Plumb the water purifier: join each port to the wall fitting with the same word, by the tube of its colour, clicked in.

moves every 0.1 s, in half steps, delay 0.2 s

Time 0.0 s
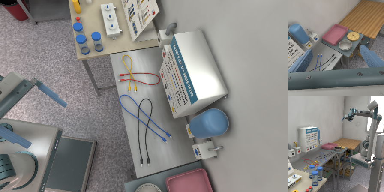C570 R454609267572550452441507419110e359593226

hold
B500500503
B500500510
B501500521
B501500533
B502500543
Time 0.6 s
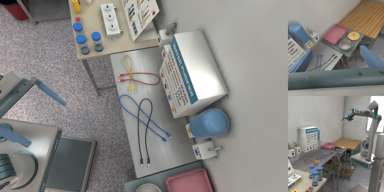C570 R453609268573550453443507418110e360593226

B502500552
R498500502 B502500560
B502500567
B503500574
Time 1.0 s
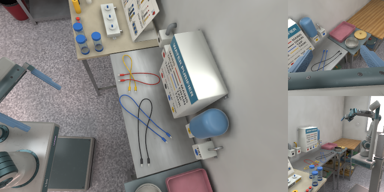C570 R449609279578550463453507412110e361593225

B503500579
B503500583
B503500585
B503500587
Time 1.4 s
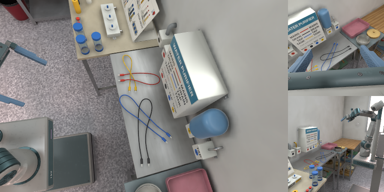C570 R439609297584550480473507404110e365593225

B503500586
B503500585
B503500581
B503500577
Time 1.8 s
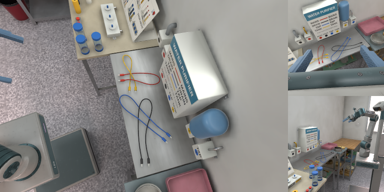C570 R424609313587550501497507400110e369593226

B503500570
B502500563
B502500555
B502500546
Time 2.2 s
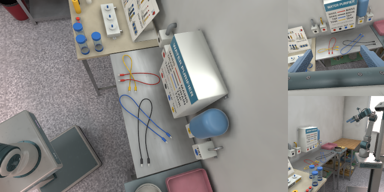C570 R408609324584550519518507402110e372593227

B502500536
R502500500 B501500526
B500500515
R502500500 B503500503
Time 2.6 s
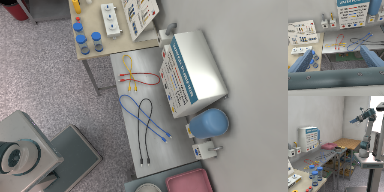C570 R397609329581550529530507405110e374593228

R502500500 B513500487
B528499471
R508502504 B543498456
B553497447
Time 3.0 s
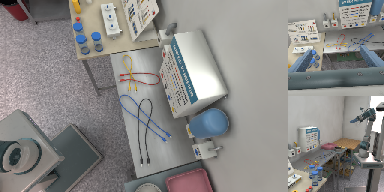C570 R399609330582550529530508405110e376593229

B557497445
B555497448
B546498457
B532499469
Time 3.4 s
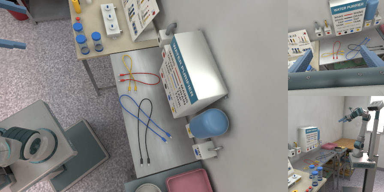C570 R430609339585550517515507401110e389593242

B515500486
R492496496
hold
R498500500
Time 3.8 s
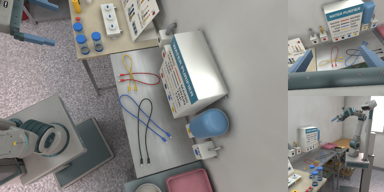C570 R446609342586550510507507401110e400593249

hold
hold
hold
hold
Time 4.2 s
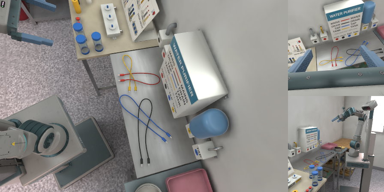C570 R445609342586550510508507401110e400593249

hold
B500500500
R506500496500502500500
R516498488500506502500
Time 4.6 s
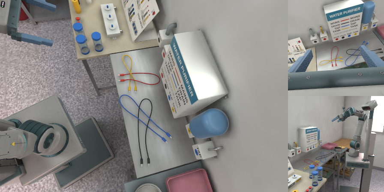C570 R445609342586550510508507401110e400593249

R529496477500510504500
R541494465502516506500
R553494454502520506500
R560494444504524508500
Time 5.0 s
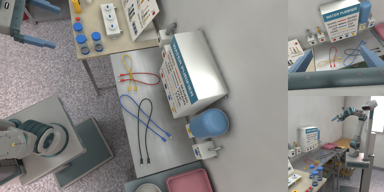C570 R449608339585552506503508400110e399593249

R564498436506526510500e484504491
R562502432508528512500e480504493
R556510438512530514500e480502499
R547522461520528513500e482500507
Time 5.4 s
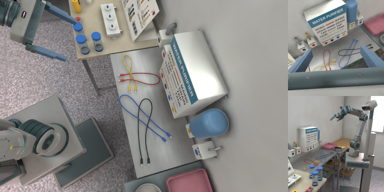C570 R461608327582557494485511402110e397594247

R536536489528526513500e485500516
R525552521536524513500e487498526
R515568548542524515500e491496536
R512580566549528516500e493494542
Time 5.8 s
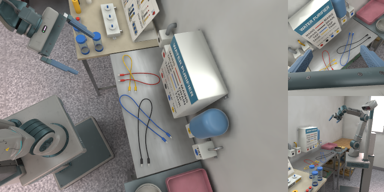C570 R470613321574566489465524410110e394594248

R510588570555532518500e497494544
R512590572559536520500e501494544
R514590570563542524500e507494544
R516590568565550530500e511494544
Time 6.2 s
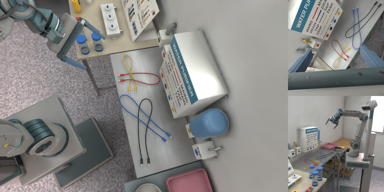C570 R472630334564577499443547433110e392593256

R518590563569556532500e517494541
R524584559571562534500e521496539
R530578555571568536500e525496537
R536572549571574540500e531498535
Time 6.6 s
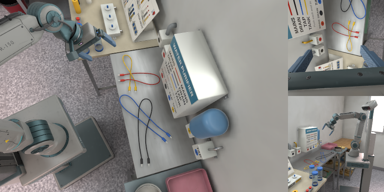C570 R476648347551585516417553484110e395592265

R543564541573580542500e535498529
R551556530573586542500e537498523
R559546518573590542500e539498517
R568540508575592544500e542500511
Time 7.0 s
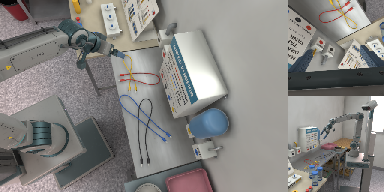C570 R484662356541584535416519552110e401591273

R576534494575596544500e542500505
R581528477573598542500e542500501
R583522465573598540500
R585520455575598540500
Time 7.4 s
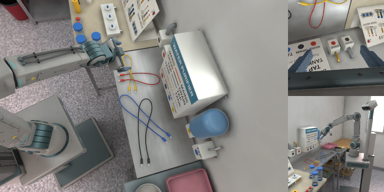C570 R499670356545575549470461587110e410591275

R584516447579600540500
R584510441581600537500
R580504433583598531500
R576502422583596527500e551508454
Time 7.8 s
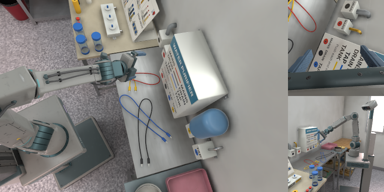C570 R516674347561562548540423549110e419591273

R567502410579594524500e544510451
R555504400575592522500e537510453
R543506395569588518500e531510455
R533508391562584514500e525510455
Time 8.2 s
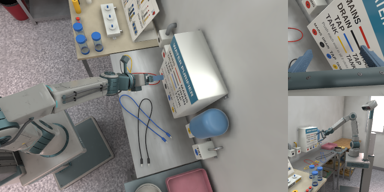C570 R530675330579552532561428466110e429593265

R523510391558580512500e521510455
R513512394552574508500e517510457
R503512400544568505500e513510462
R497512408538564503500e509510466
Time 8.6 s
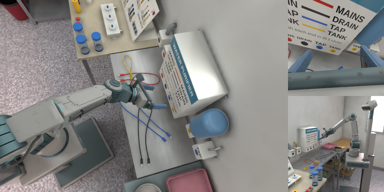C570 R536676307586551506529462412110e434595256

R491510418534558503500e507508470
R488510428528550501500e505506472
R486508438522540501500e503506476
R486508450516534502500e501506480
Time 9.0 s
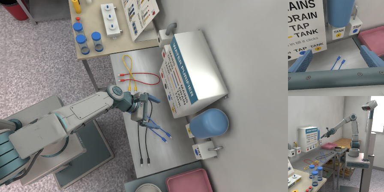C570 R535679289582554483487488402110e436597249

R489506462512526500500e502504486
R493504476508518500500e502504492
R496502486504510500500e500500496
R498500496
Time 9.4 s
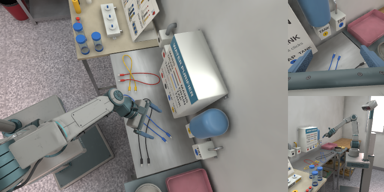C570 R532680280577557471466499406110e436598244

hold
hold
hold
R506512502500500500460
R514528502500502500460
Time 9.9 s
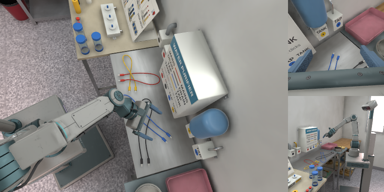C570 R532681279576557470463500407110e436598244

R526550501500504500460
R534568501500506500460e592546483
R540586503500508500500e612564483
R546598505500508500500e620576490
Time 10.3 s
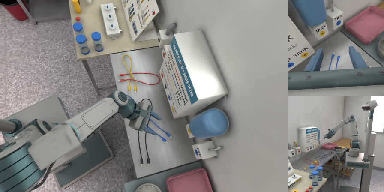C570 R536687279576557468462500408044e444601243

R548604507500508500500e616582498
R548604507500508500500e604586505
R548604505500510500500e594590511
R548602505500510500500e584590513
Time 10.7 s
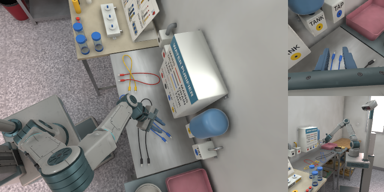C570 R545707280574557464456500410030e467616241

R546602505500508500500e575590518
R544602505500508500500e567590520
R538600503502508500500e557588520
R530592503502508500500e547582521
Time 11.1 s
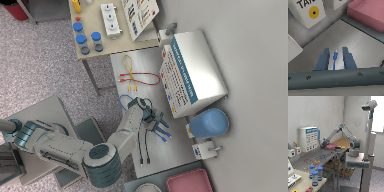C570 R555728281571557459451499413030e485634244

R518574501500506500500e535568517
R510552502500504500500e522546513
R504528500
hold
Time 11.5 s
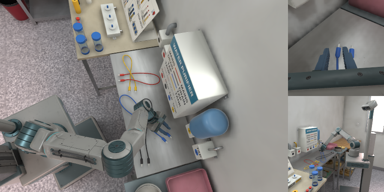C570 R560746281569558456446500416030e495651248

hold
hold
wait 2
R506508492500502500500
R513516484500504500500
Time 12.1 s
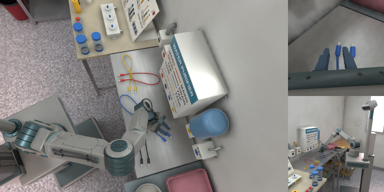C570 R561748281569558456446500416030e496654249

R515522482
R512522486500502498500
R508522492
R506520496
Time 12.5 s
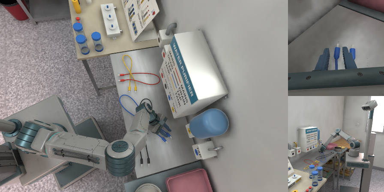C570 R563751279568558454444500417030e497656248

R504514498
hold
hold
R500498500500500500470
